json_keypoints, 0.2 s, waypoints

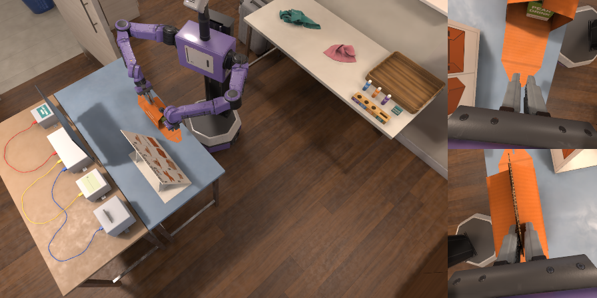R 459 -168 128, 19 46 -87, 93 -37 1, 14. L 548 54 111, -8 -20 -98, -93 37 0, 12. Base. Camera 1169 717 1574, -39 -20 -90, -48 88 1
{"right": {"points": [435.9, -223.2, 232.2, 443.5, -161.6, 128.1, 475.1, -174.0, 128.6]}, "left": {"points": [557.3, 78.0, 228.2, 532.8, 60.3, 110.9, 562.8, 48.4, 110.9]}, "base": [0.0, 0.0, 0.000]}

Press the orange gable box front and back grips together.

{"right": {"points": [439.0, -223.7, 216.3, 439.7, -159.8, 112.3, 481.4, -176.2, 112.2]}, "left": {"points": [571.3, 110.9, 184.8, 552.7, 110.1, 65.2, 582.6, 98.2, 64.9]}}
